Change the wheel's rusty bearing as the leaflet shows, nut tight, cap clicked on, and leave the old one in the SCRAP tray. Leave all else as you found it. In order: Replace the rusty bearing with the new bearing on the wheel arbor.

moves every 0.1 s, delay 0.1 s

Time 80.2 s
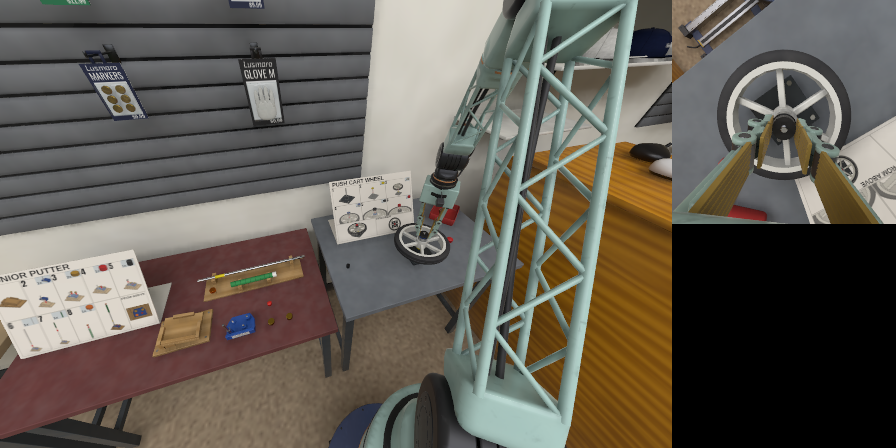C541 R595663425500600500414500552035e576481361

R500500500500542500500
R500500500500543500500
R500500500500543500500
R500500500500543500500
R500500500500543500500
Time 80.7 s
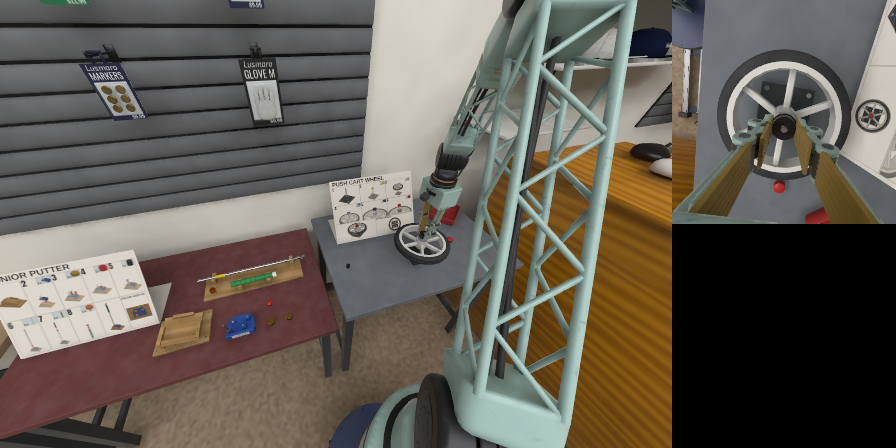C541 R595663425500600500474500597035e575481361

R500500500500543500500
R500500500500543501500
R500500500500543500500
R500500500500543500500
R500500500500543500500
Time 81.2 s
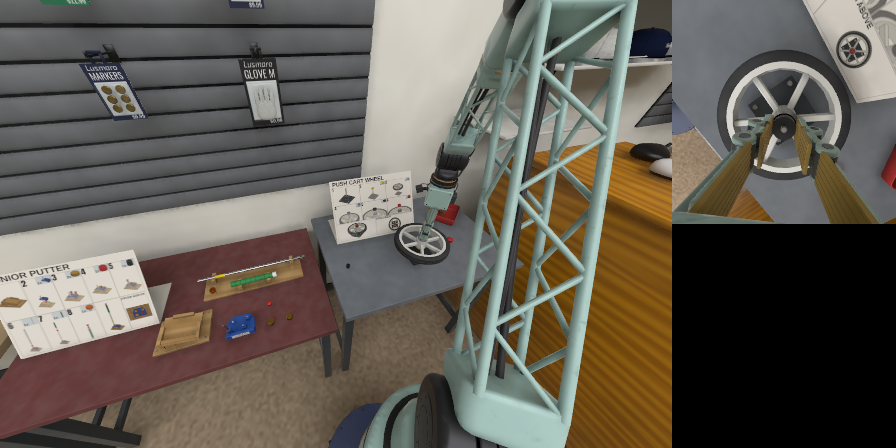C541 R595663425500600500550500587035e575481361

R500500500501543501500
R500500500500542500500
R500500500500542500500
R500500500499541500500
R500500500501534500500
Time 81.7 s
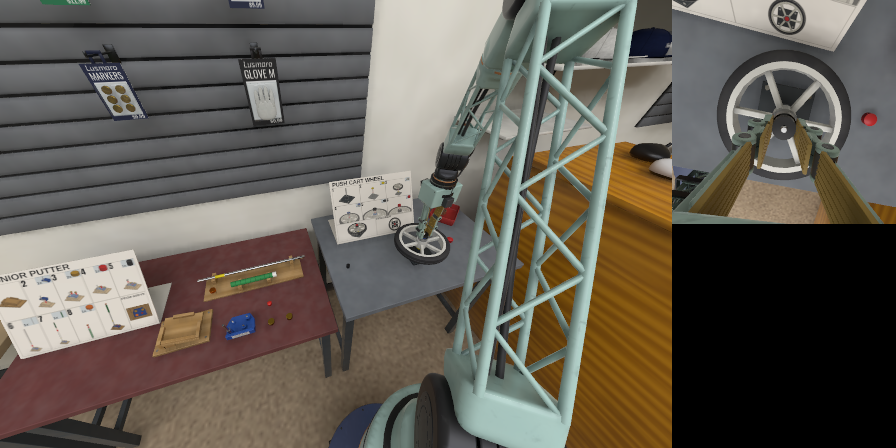C541 R595663425500600499596500528035e576481361

R500500500500523500510
R500500500500512500500
hold
hold
R500500500500498500500
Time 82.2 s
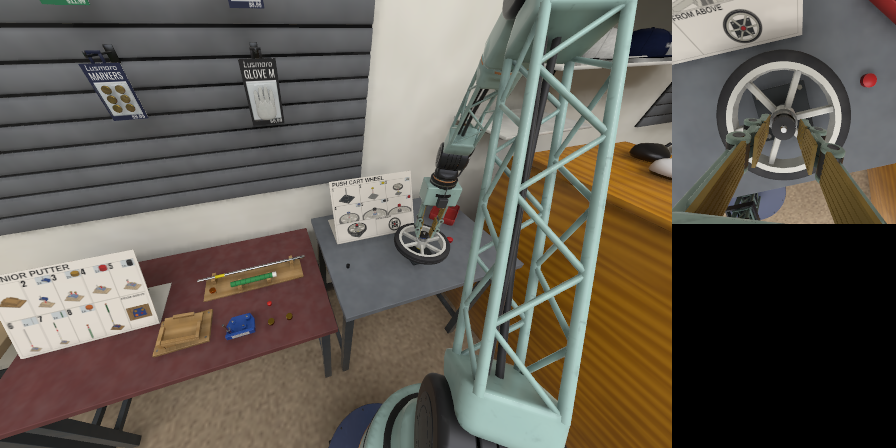C541 R595663425500600500600500491045e576481361

R500500500500484500500
R500500500500468500500
R500500500500459500500
R500500500500458500500
R500500500500458500500
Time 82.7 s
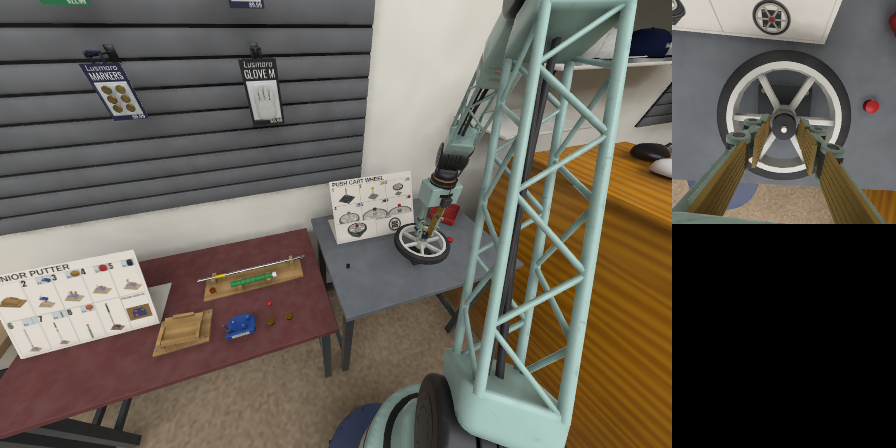C541 R595663425500600500596500528045e576481361

R500500500500458500500
R500500500500458500500
R500500500500458500500
R500500500500458500500
R500500500500458500500
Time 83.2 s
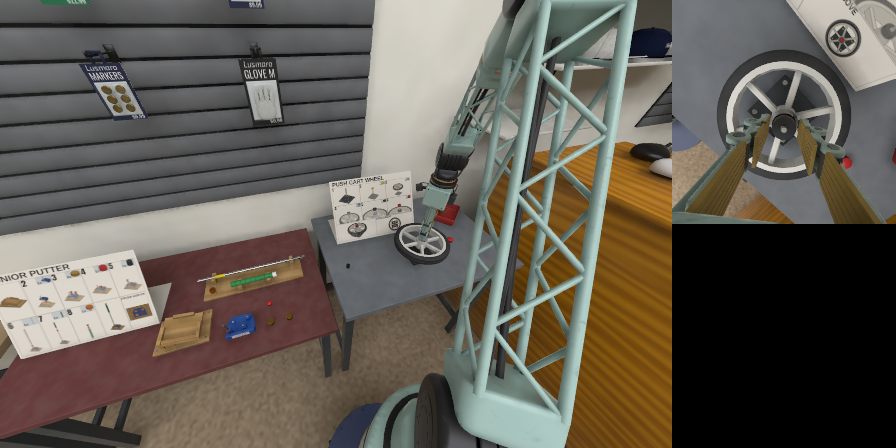C541 R595663425500600500550500587045e575481361

R500500500500457500500
R500500500500457500500
R500500500500458500500
R500500500500458500500
R500500500500458500500
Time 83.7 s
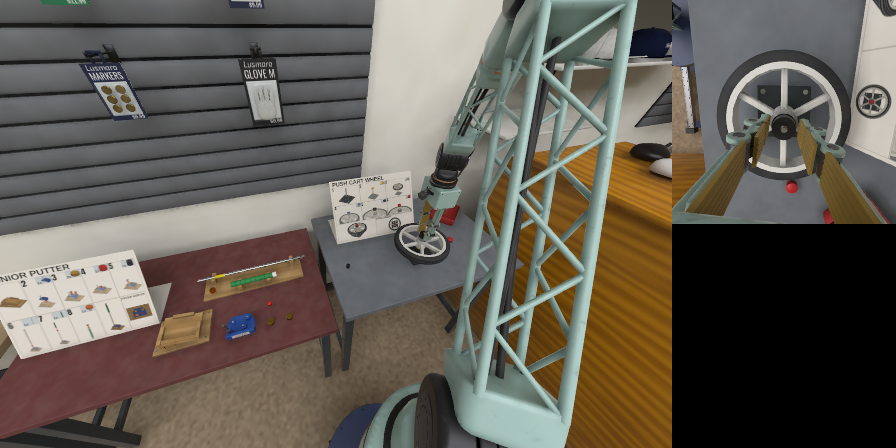C541 R595663425500600500476500597045e575481361

R500500500500458500500
R500500500500458500500
R500500500500458500500
R500500500500458500500
R500500500500458500500
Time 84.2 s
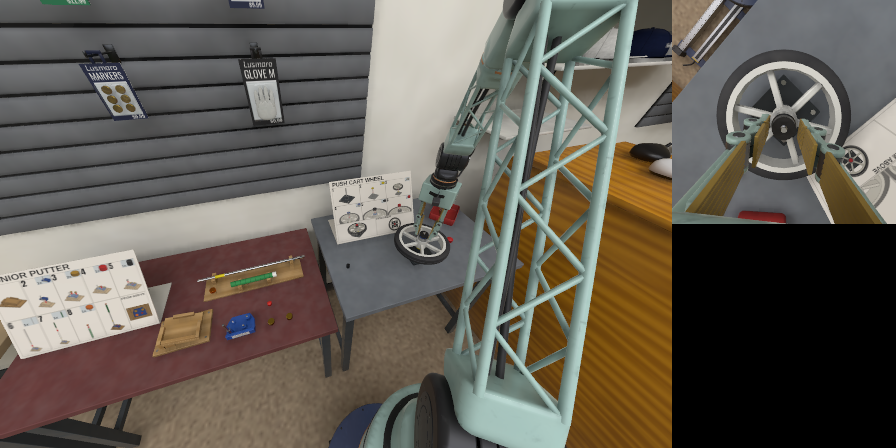C541 R595663425500600500416500554045e576481361

R500500500500458500500
R500500500500458500500
R500500500500457500500
R500500500500457500500
R500500500500458499500
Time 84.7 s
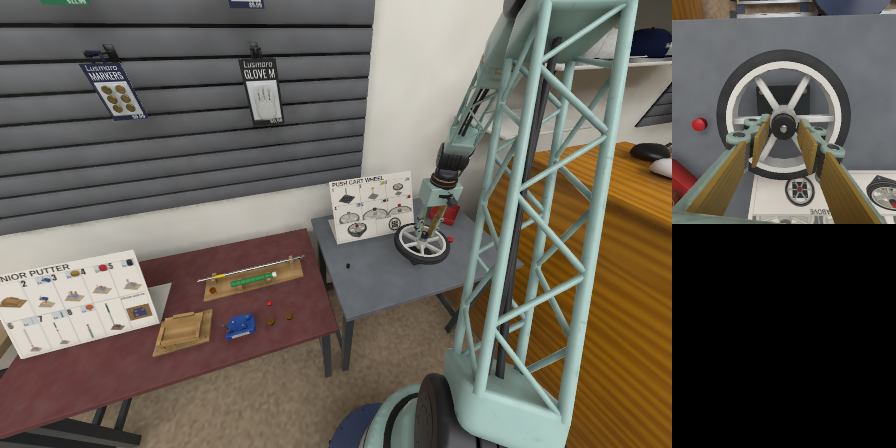C541 R595663425500600500402500480045e576481361

R500500500500458499500
R500500500500458500500
R500500500500458500500
R500501500500458500500
R500500500500458500500
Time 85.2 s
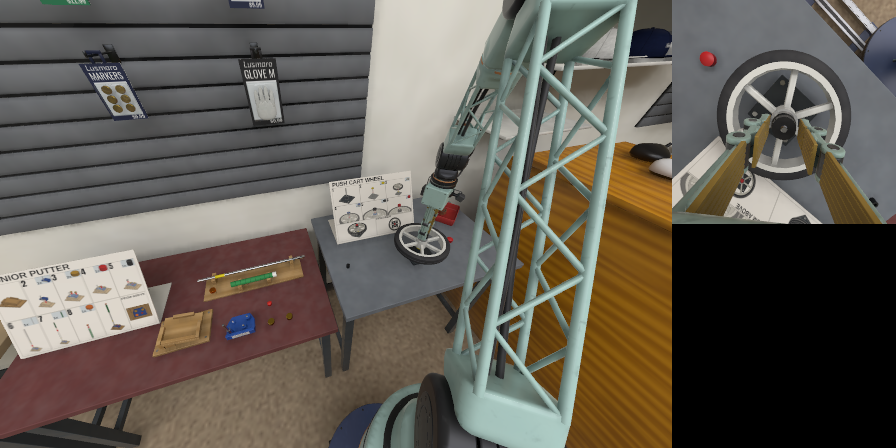C541 R595663425500600500443500418045e575481361

R501500500500458500500
R500500500500458500500
R500500500500467500500
R500500500500483500500
hold
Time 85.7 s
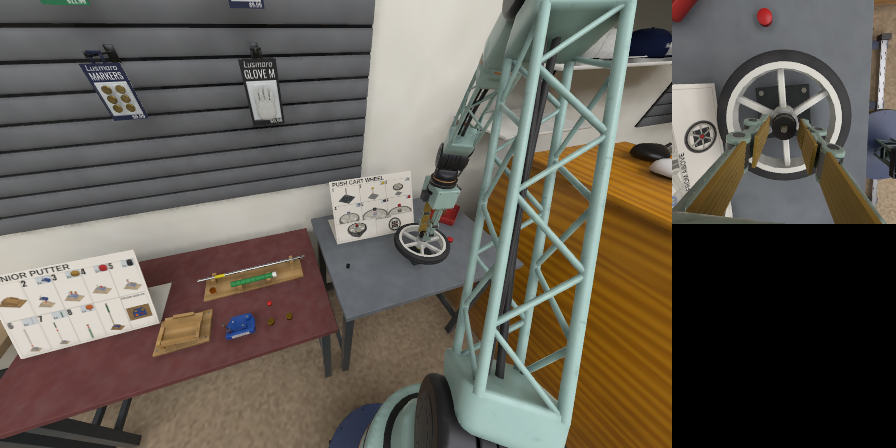C541 R595663425500600500512500401045e576481361

hold
R500500500500501500460
R500500500500501500460
R500500500500500500460
R500500500500500500464
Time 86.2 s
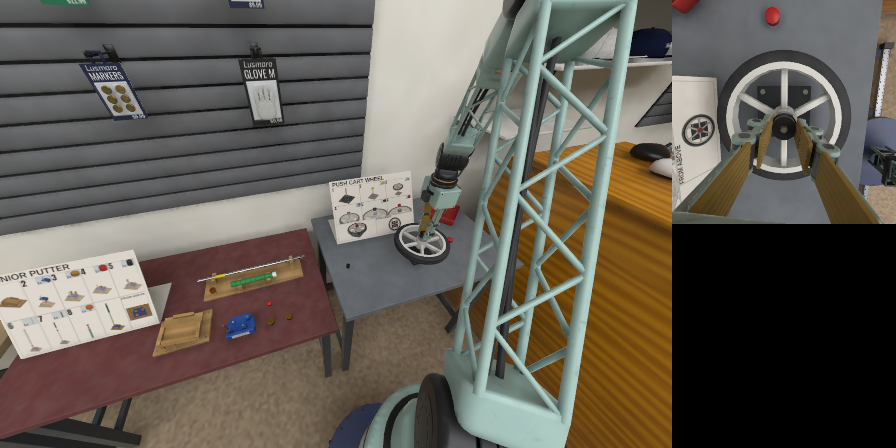C541 R595663425500600500515500401034e576481361

hold
hold
R500500500500503500500
R500500500500517500500
R500500500500533500500
R500500500500542500500
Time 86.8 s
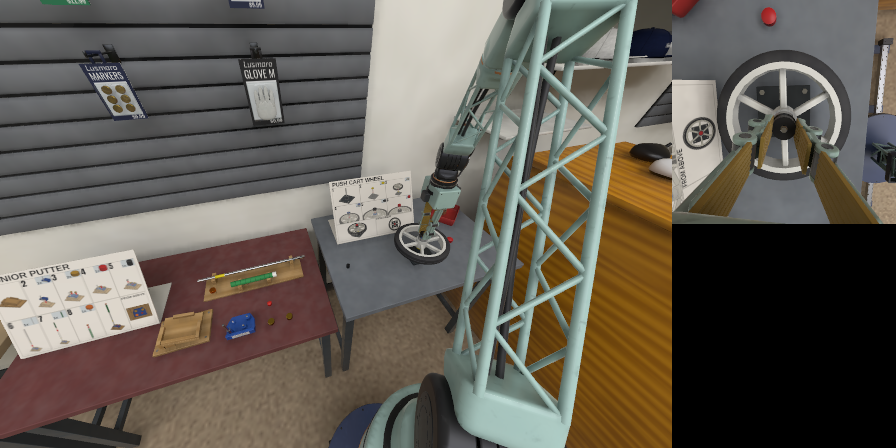C541 R595663425500600500506500400034e576481361

R500500500500543500500
R500500500500542500500
R500500500500543500500
R500500500500543500500
R500500500500543500500
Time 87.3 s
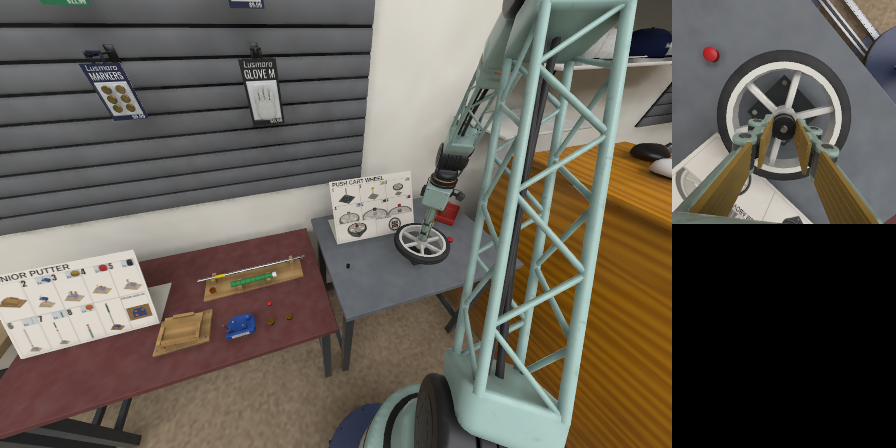C541 R595663425500600500436500423034e575481361

R500500500500543500500
R500500500500543500500
R500500500500543500500
R500500500500543500500
R500500500500543500500
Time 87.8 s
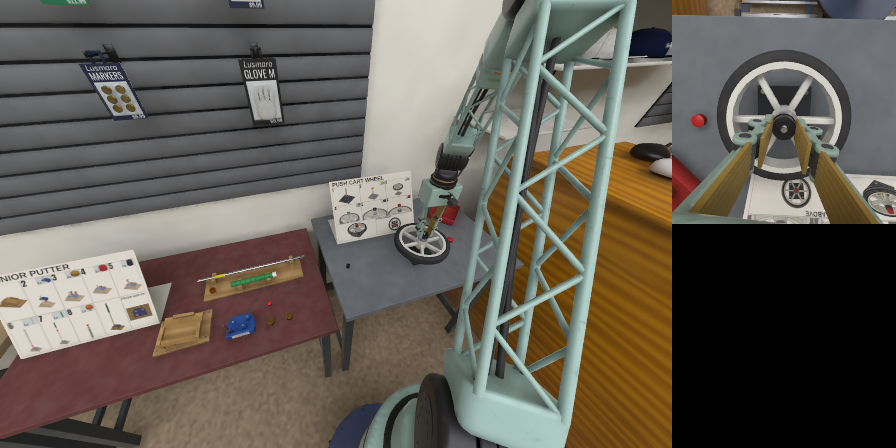C541 R595663425500600500400500491034e575481361

R500500500500543500500
R500500500500542500500
R500500500500542500500
R500500500500543500500
R500500500500543500500
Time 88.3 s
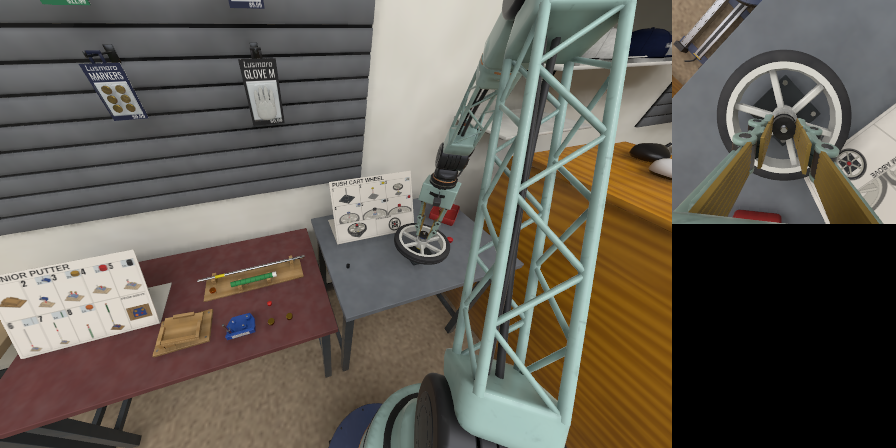C541 R595663425500600500422500562034e576481361

R500500500500543500500
R500500500500543500500
R500500500500543500500
R500500500500543500500
R500500500500543500500
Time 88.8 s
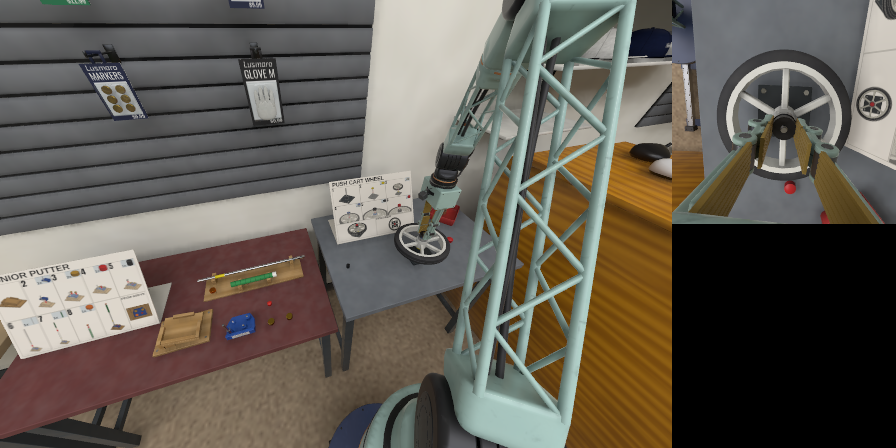C541 R595663425500600500488500599034e576481361

R500500500500543500500
R500500500500543500500
R500500500500543500500
R500500500500542500500
R500500500500543500500
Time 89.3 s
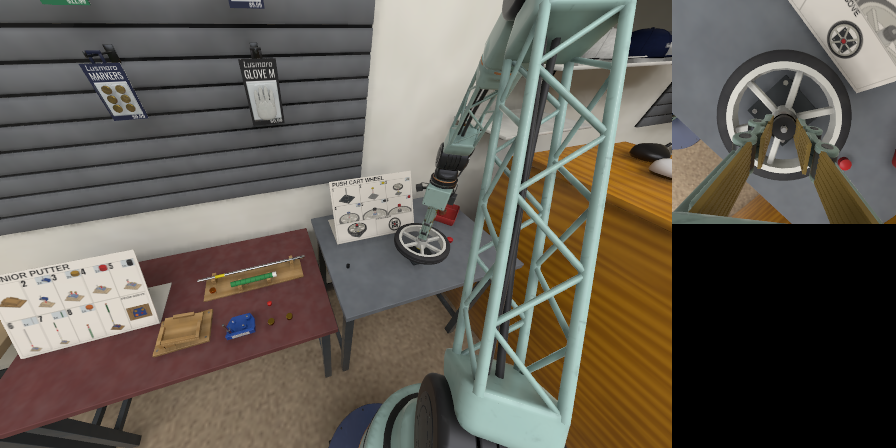C541 R595663425500600500561500579034e576481361

R500500500500543500500
R500500500500543500500
R500500500500542500500
R500500500500534500500
R500500500500524500511
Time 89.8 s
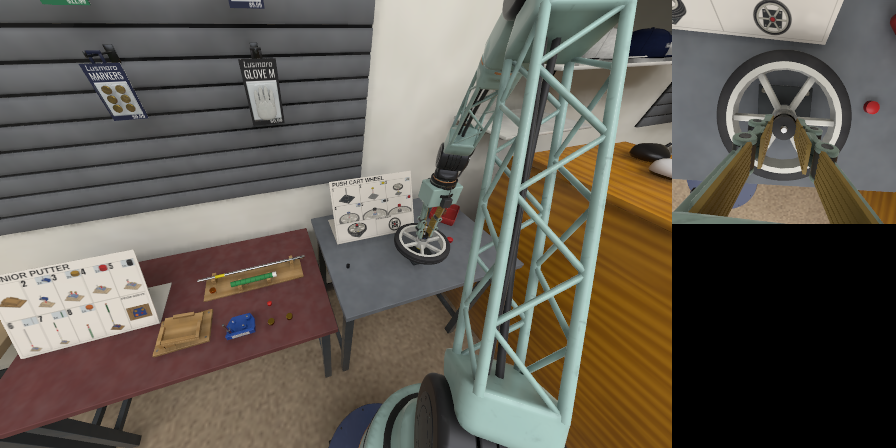C541 R595663425500600500599500514034e576481361

R500500500500513500500
hold
hold
R500500500500498500500
R500500500500486500500
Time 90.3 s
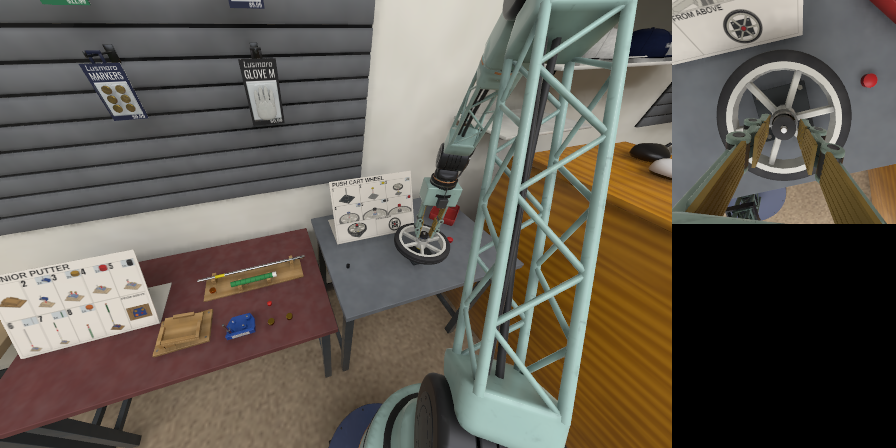C541 R595663425500600500600500491045e576481361

R500500500500470500500
R500500500500460500500
R500500500500457500500
R500500500500457500500
R500500500500458500500
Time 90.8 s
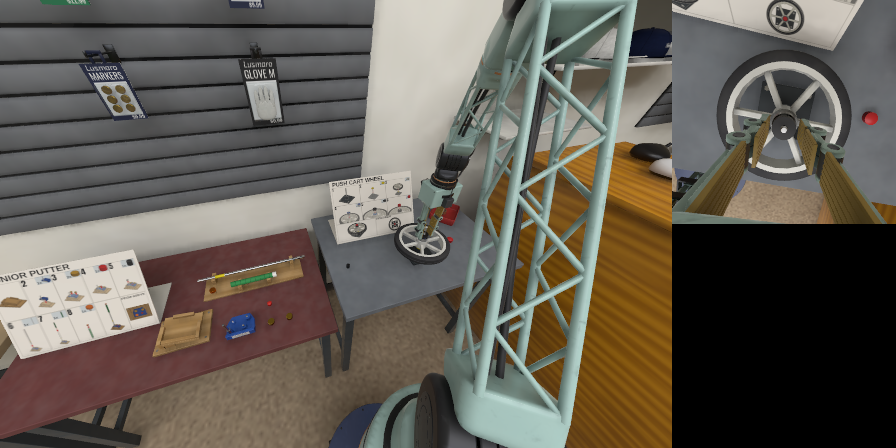C541 R595663425500600500591500541045e576481361

R500500500500458500500
R500500500500458500500
R500500500500458500500
R500500500500458500500
R500500500500458500500
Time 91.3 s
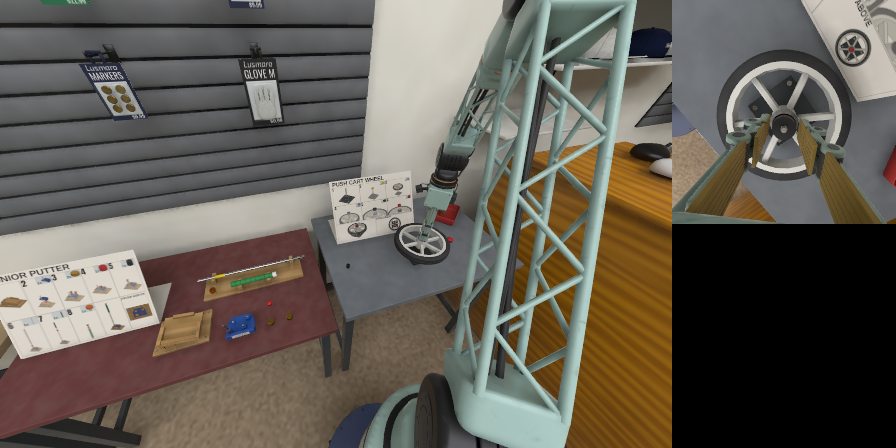C541 R595663425500600500538500593045e576481361

R500500500500458500500
R500500500500458500500
R500500500500458500500
R500500500500458500500
R500500500500457500500
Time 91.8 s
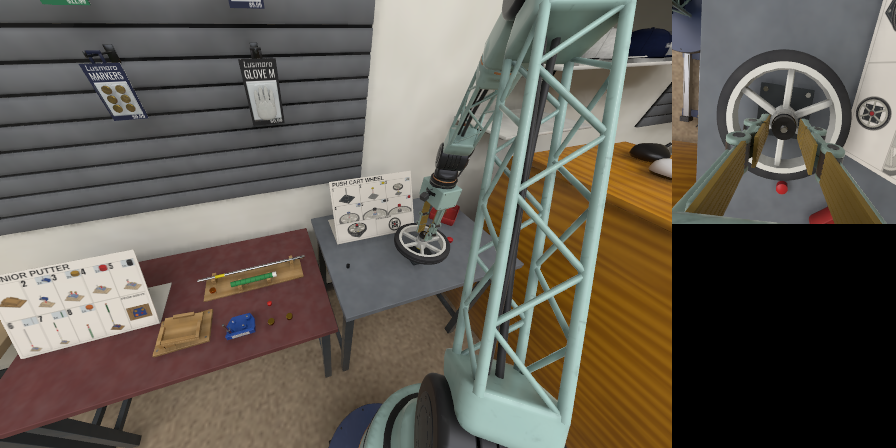C541 R595663425500600500463500593045e576481361

R500500500500457500500
R500500500500458500500
R500500500500458500500
R500500500500458500500
R500500500500458500500
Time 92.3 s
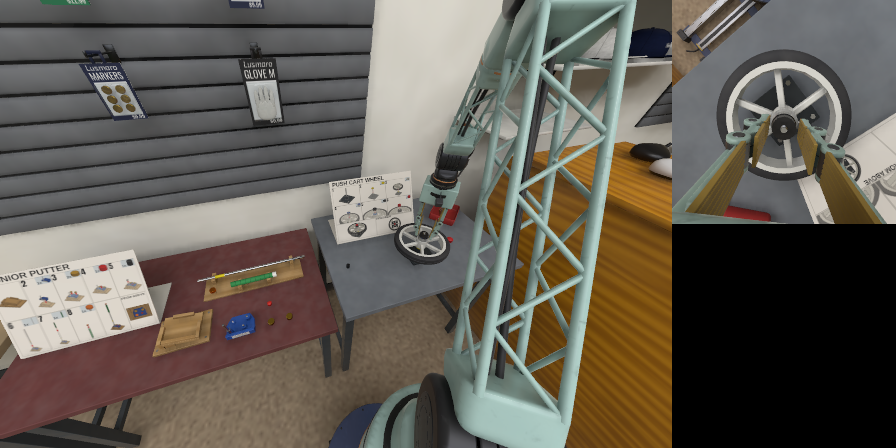C541 R595663425500600500409500541045e576481361

R500500500500458500500
R500500500500458500500
R500500500500458500500
R500500500500458500500
R500501500500458500500
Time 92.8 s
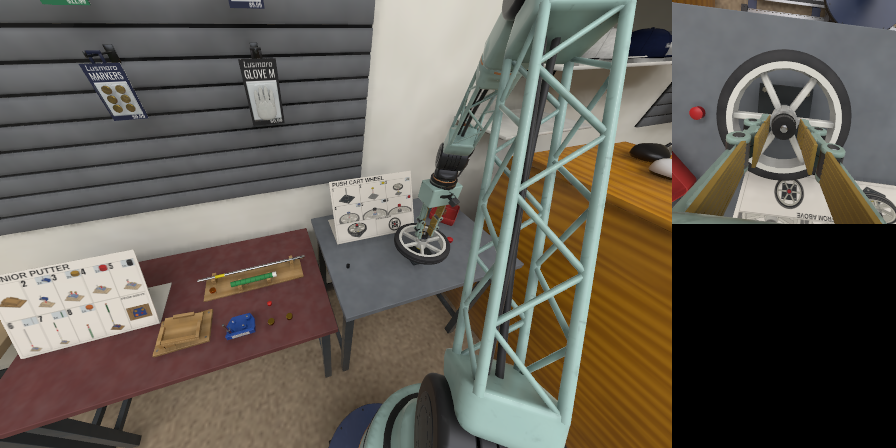C541 R595663425500600500406500467045e576481361

R500501500500458500500
R500500500500458500500
R500499500500458500500
R500500500500458500500
R500500500500458500500
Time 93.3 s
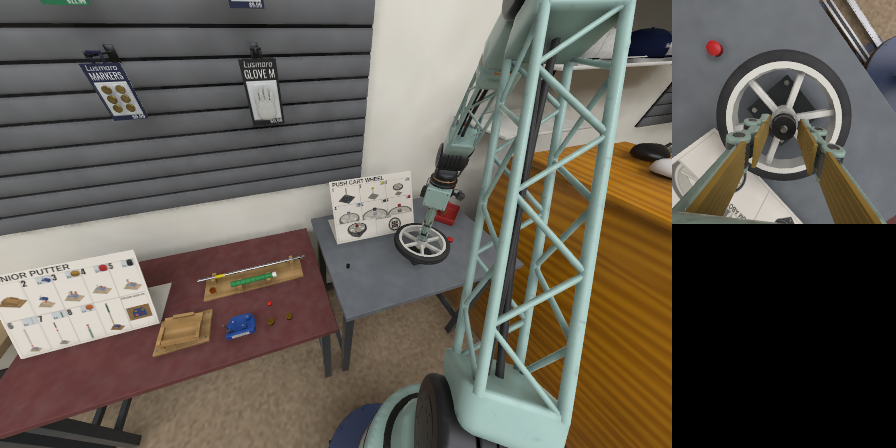C541 R595663425500600500455500411045e576481361

R500500500500458500500
R500500500500465500500
R500500500500481500500
hold
hold
